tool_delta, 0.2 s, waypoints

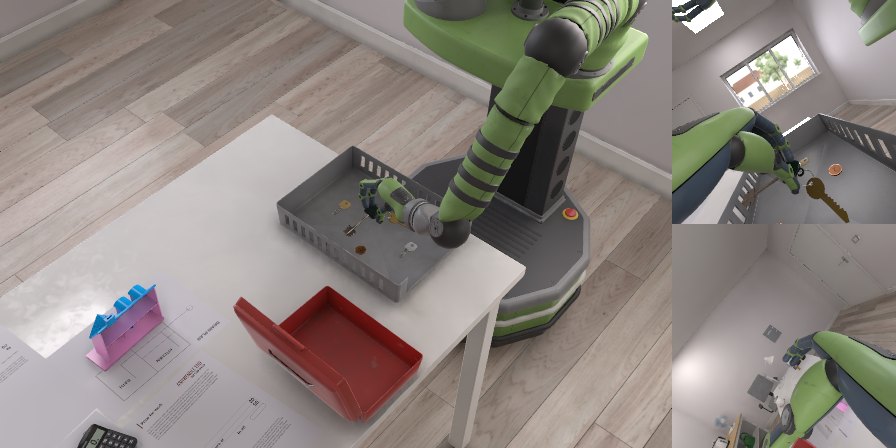R -92 764 1320, -1 7 -100, -100 -1 1, 118, tips 15 -28 141, 23 110 144, 6 110 144. L 72 1275 1232, -37 83 41, 55 55 -63, 25, tips 16 -21 147, 23 -60 144, 6 -62 144. Camera 1345, -1 73 68, 100 1 0

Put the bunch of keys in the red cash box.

R500500500 L500485473510500500484t501488500i499504499m500505498
